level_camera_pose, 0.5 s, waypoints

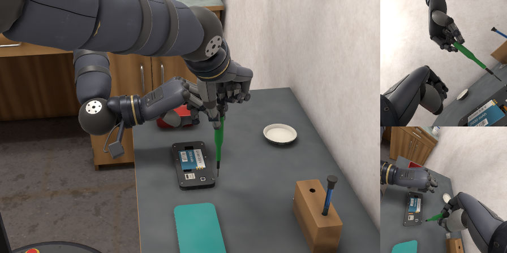R 47 462 716, 7 100 -4, 38 0 92, 2, tips 15 36 124, 15 62 125, 7 45 63, -10 43 56, -22 42 51. L 38 528 832, 85 49 20, -51 86 5, 0, tips 21 -44 81, 17 -48 124, 6 -44 74, -10 -40 66, -23 -38 60. Base. Camera 1489, 0 56 83, 100 1 0
R512615429507600496538500592002t500500500i500500500m500500500r500500500l500500500 L510632458585549520449586505000t500500500i500500500m500500500r500500500l500500500 B500500500

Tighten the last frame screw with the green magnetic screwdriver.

R508616430507600496538500592001t501509497i502491497r500499500l501499501 L509632458i500500501m500500501 B501500500
